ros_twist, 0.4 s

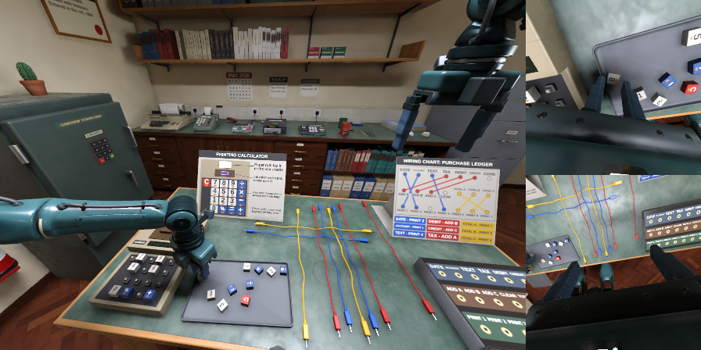R 462 -295 1198, 0 0 -100, 0 -100 0, 110. L 390 198 846, 0 0 -100, -44 -90 0, 27. Base. Camera 119 7 1317, 86 6 -51, 7 -100 0

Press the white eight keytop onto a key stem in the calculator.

right_twist: {linear: {x: 0.000, y: 0.000, z: 0.000}, angular: {x: 0.00, y: 0.00, z: 0.00}}
right_gripper: {position: 0.110}
left_twist: {linear: {x: 0.000, y: -0.001, z: -0.025}, angular: {x: 0.00, y: 0.00, z: 0.00}}
left_gripper: {position: 0.027}
cmd_vel: {linear: {x: 0.000, y: 0.000}, angular: {z: 0.000}}
